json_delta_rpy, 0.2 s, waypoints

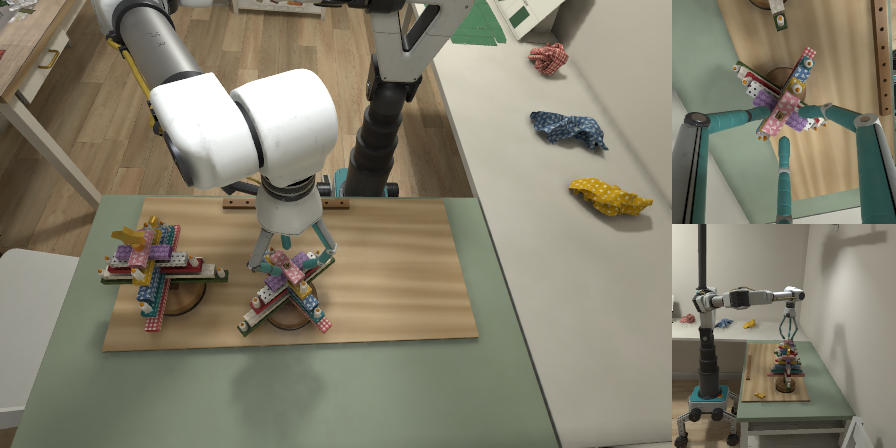R 589 -285 232, 1 -1 -100, -68 73 -2, 41, tips 0 -27 200, 23 14 199, -23 14 199. Base. Camera 823 -270 740, -51 11 -85, 6 99 9

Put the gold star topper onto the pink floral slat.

{"arm": {"position": {"x": -18.4, "y": 26.2, "z": 19.7}, "rotation": {"roll": 0.5, "pitch": 0.3, "yaw": 13.5}, "thumb": {"thumb_x": 0.0, "thumb_y": 0.1, "thumb_z": 0.0}, "index": {"index_x": 0.0, "index_y": -0.1, "index_z": 0.1}, "middle": {"middle_x": 0.1, "middle_y": -0.3, "middle_z": 0.0}}, "base": {"forward": 0.1, "left": 0.0, "turn_left": 0.0}}
